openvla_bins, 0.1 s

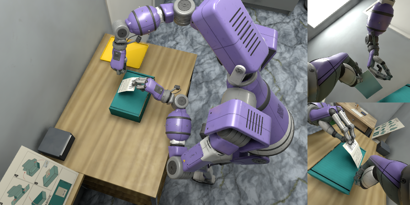R -149 -162 1234, 9 29 95, -34 91 -24, 0, tips 15 41 124, 23 50 125, 6 50 125, -10 41 60. L -85 -86 1147, -88 -9 47, 35 54 76, 0, tips 15 -41 124, 23 -52 125, 6 -51 125, -10 -43 55. Base. Camera 1994, -2 -47 -88

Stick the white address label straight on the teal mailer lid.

128 128 128 128 128 128 0 128 128 128 128 128 128 128 128 128 128 128 128 130 132 134 128 128 128 0 128 128 128 128 128 128 128 128 128 128 128 128 128 128 128
